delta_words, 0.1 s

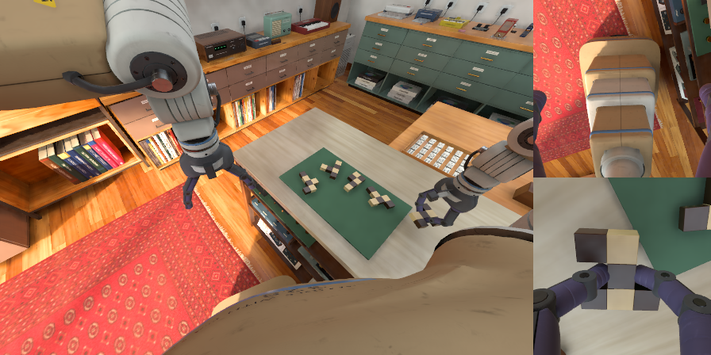R 482 509 248, -1 100 -1, -14 1 99, 16, tips 0 -17 145, 0 15 146. L -109 347 222, 0 100 0, 93 0 36, 126, tips 0 75 146, 0 -74 147. Base. Camera 582, -1 79 61, 100 1 0

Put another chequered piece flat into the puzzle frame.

R right 63 near 24 tipaway 1 cw 12 tipright 1 close 15t500529485i500460475 L right 0 tipaway 0 B500500500
